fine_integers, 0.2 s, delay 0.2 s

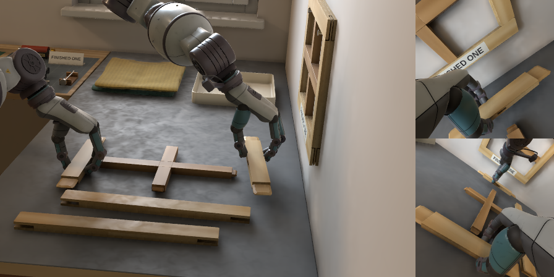R 417 -99 782, 0 -1 -100, 100 8 0, 34, tips 21 30 153, 29 84 154, 6 85 154. L 822 10 815, 0 1 -100, -100 -8 -1, 34, tips 21 -31 153, 30 -87 154, 6 -84 154. Camera 913 -1306 1393, -14 91 -39, 98 18 5
41728,-9916,78155,21287,23051,-58,3416,2150,3022,15284,2949,8438,15432,566,8519,15397,82234,1000,81524,-22965,21256,81,3436,2122,-3089,15251,3021,-8689,15419,565,-8442,15390

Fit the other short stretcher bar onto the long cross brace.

41793,-9905,78185,21286,23051,-57,1953,2292,5518,14586,2925,6766,14975,603,7646,15178,81612,740,78867,-23011,21273,72,1938,2356,-5266,14714,2984,-7129,15014,590,-7705,15154
